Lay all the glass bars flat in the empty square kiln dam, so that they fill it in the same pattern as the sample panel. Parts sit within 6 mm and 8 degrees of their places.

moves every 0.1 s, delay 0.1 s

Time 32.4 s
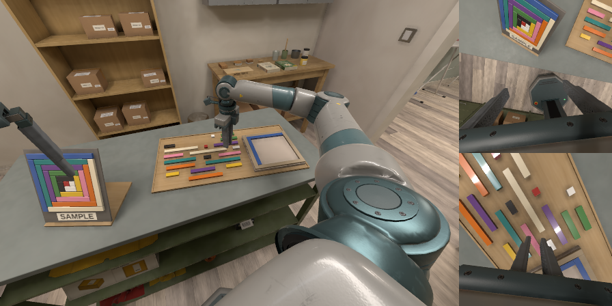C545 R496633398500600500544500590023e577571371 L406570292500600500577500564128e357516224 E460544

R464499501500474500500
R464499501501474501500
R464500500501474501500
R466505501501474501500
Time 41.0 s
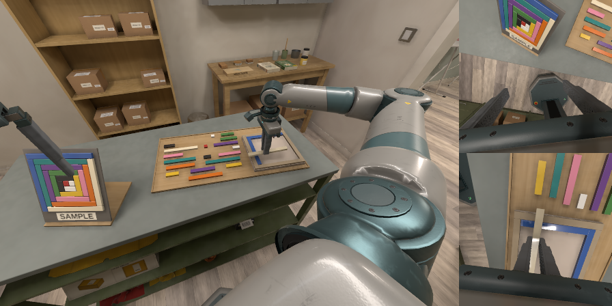C545 R542632385507600502480499598017e615559349 L406569292500600500577500564128e357516224 E460544

R529507489499500500500
R514507494
hold
hold
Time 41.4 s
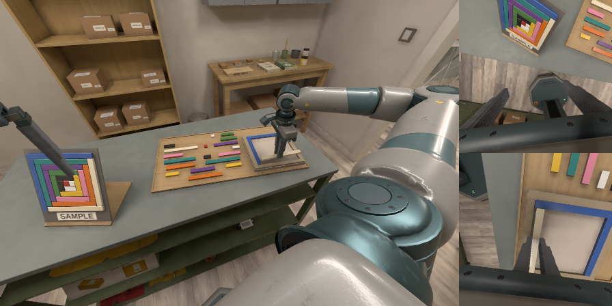C545 R554634382507600501480500598017e624554341 L406569293500600500577500564128e357516224 E460544

hold
hold
hold
R500501498500500501500
R500504498
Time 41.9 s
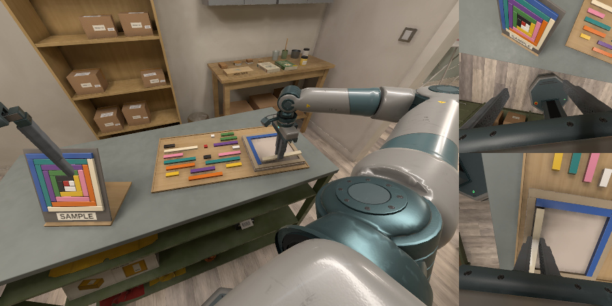C545 R554634381507600501480500598017e624554341 L406569293500600500577500564128e357516224 E460544

R499509498500500502500
R499512498
R498510497
R497506498
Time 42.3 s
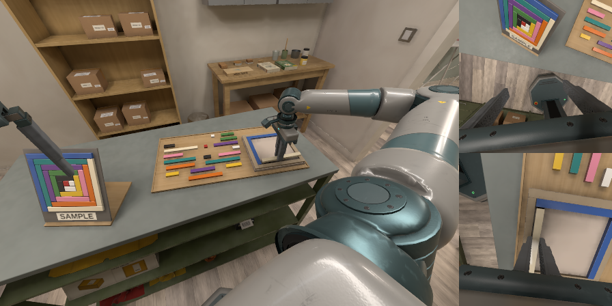C545 R554637381506600501480500598017e624554341 L406569293500600500577500564128e357516224 E460544

R497503498500500502500
R498501497500500503500
R500501497499500504500
R500501496499500505500
